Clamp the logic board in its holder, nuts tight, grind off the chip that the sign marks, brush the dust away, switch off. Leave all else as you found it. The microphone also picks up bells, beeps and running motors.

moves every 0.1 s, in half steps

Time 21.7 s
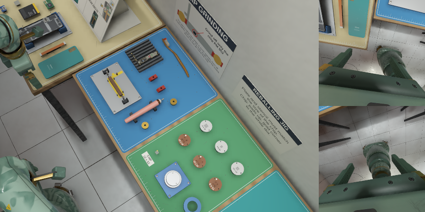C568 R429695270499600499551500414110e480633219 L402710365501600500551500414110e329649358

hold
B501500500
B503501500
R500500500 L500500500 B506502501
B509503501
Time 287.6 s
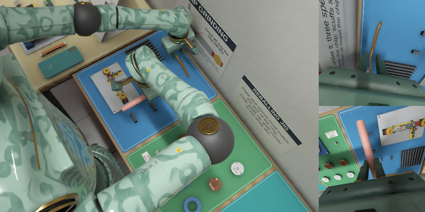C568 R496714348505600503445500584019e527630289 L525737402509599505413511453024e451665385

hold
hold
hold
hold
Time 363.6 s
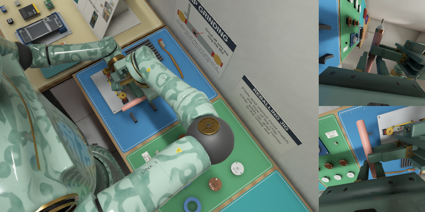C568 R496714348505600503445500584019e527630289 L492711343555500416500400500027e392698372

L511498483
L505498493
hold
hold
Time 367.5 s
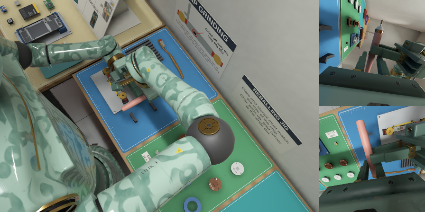C568 R496714348505600503445500584019e527630289 L490711347555500416500400500030e391697374

R498504501 L447486577500500500508
R500528500 L447472577
R500554500 L451456573500500500508
R499574498 L456448565
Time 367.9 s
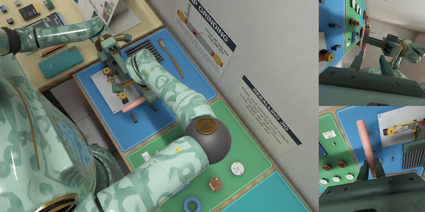C568 R496720348505600503445500584019e526634289 L480706363555500417500400500046e383691383

R499578498498500501500 L462446555500500500504
R499576498 L470456542
R500566500 L480468530
R502554499 L490484515
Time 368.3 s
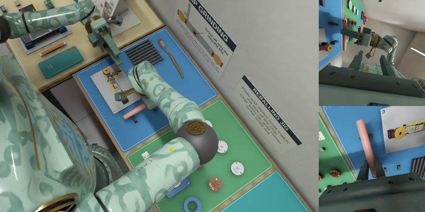C568 R495736348504600502445501584019e522644291 L473697373556500417501400500050e377685390

R502540499 L496494505
R499522498
hold
hold
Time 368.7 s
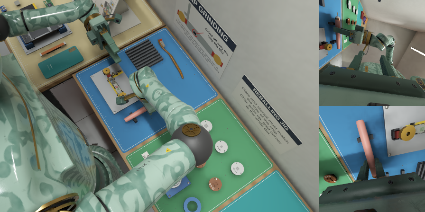C568 R496741348504600502445500584019e521648291 L473696373555500417500400500050e377685390

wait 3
R500500500
R500504500
R500506500
R499506498
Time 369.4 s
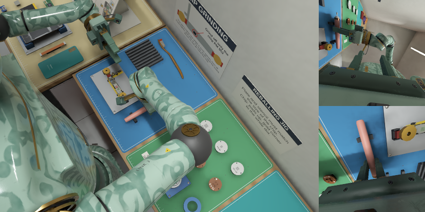C568 R496742348504600502445500584019e521649291 L473696373555500417500400500050e377685390

R499506498
R500506500
R500506500
R500506500
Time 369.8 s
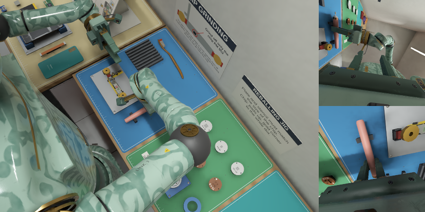C568 R496743348504600502445500584019e520650291 L473696373555500417500400500050e377685390

R500498500
hold
hold
R499500498
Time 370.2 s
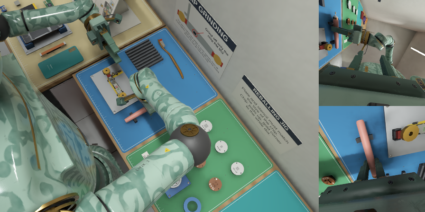C568 R496743348504600502445500584019e520650291 L473696373555500417500400500050e377685390

hold
hold
R500500500500500500516
hold
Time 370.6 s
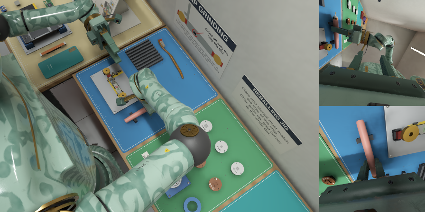C568 R496743348504600502445500584020e520650291 L473696373555500417500400500050e377685390

hold
hold
R499496498
R499474498
R502448499
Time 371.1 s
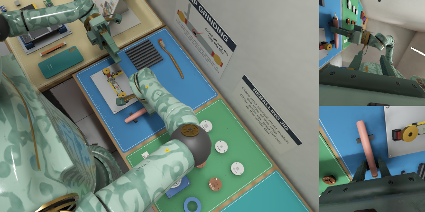C568 R495742348504600502445500584035e521649291 L473696373555500417500400500050e377685390

R503424496
R506412490500500500507
R510406481
R515408473501500502508
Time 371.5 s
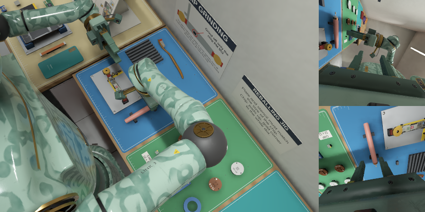C568 R497724346505600503445500584042e527637288 L473696373555500417500400500050e377685390

R518416471
R517426472498500501500
R512440477
R509456483
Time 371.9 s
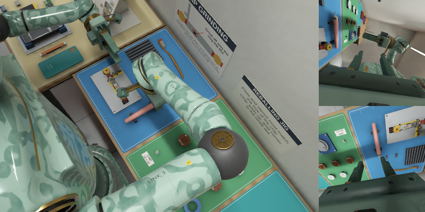C568 R500709340504600503445500584050e532625281 L473696373555500417500400500050e377685390

R504476491
hold
hold
hold
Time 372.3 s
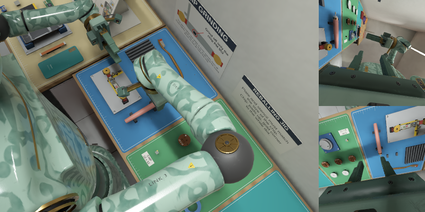C568 R501706339504600503445500584050e533623279 L473696373555500417500400500050e377685390

hold
hold
hold
R500500500
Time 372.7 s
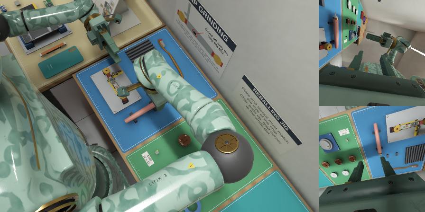C568 R501706339504600503445500584050e533623280 L473696373555500417500400500050e377685390

hold
hold
hold
hold
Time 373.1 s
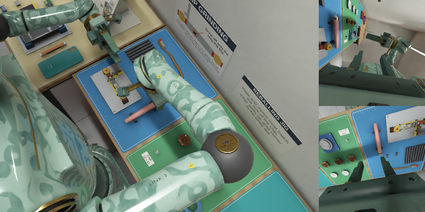C568 R501706339504600503445500584050e533623280 L473696373555500417500400500050e377685390

done
